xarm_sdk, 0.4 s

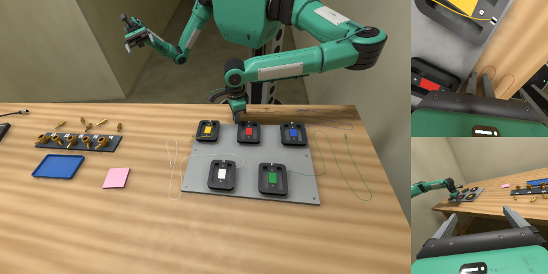R 575 -229 185, 39 91 -16, 90 -41 -14, 110. L 549 327 12, 0 0 -100, -56 -83 0, 13. Camera 1005 723 586, -40 -55 -74, -71 70 -13
right.set_servo_cartesian([574.6, -228.9, 185.1, -137.6, -77.7, 23.7])
right.set_gripper_position(850)
left.set_servo_cartesian([548.6, 327.0, 12.3, -179.9, 0.1, -34.1])
left.set_gripper_position(102)

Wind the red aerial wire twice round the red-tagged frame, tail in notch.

right.set_servo_cartesian([574.3, -229.3, 185.1, -137.6, -77.7, 23.6])
left.set_servo_cartesian([548.3, 326.6, 7.3, -179.9, 0.0, -34.1])
left.set_gripper_position(0)
